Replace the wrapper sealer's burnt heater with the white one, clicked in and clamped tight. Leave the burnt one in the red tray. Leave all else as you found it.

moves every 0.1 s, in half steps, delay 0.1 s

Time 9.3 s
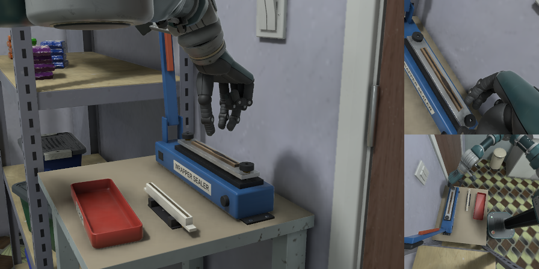C515 R516549447500600500557500582033t515523624i524571626m506571625r490540566l478539560e481492348

R548530497502490499500
R524530499
R506530501
R497518502
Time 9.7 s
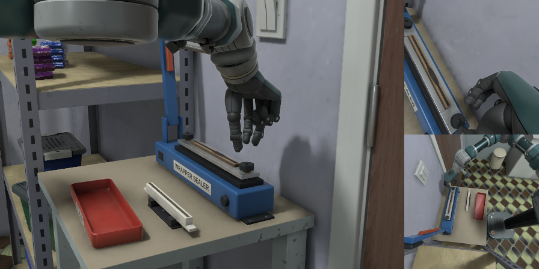C515 R523556447500600500553500585033t515523624i524571626m506571625r490540566l478539560e482495349

R496506501
hold
hold
R500514497
R505530496
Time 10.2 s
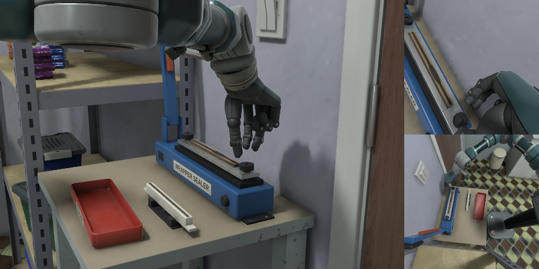C515 R523557447500600500553500585033t515523624i524571626m506571625r490540566l478539560e482495349

R505536496
R500528497
R500516487
R499506478
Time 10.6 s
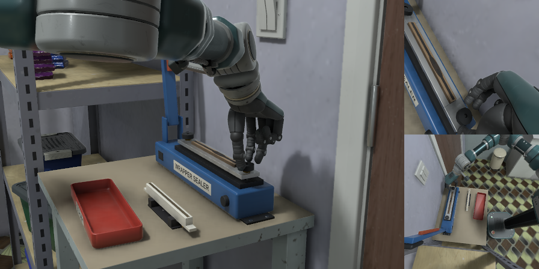C515 R524563446500600500553500585033t515523624i524571626m506571625r490540566l478539560e482498349

R478500494
R454500512
R447500512i500496499
R452500496m501496499
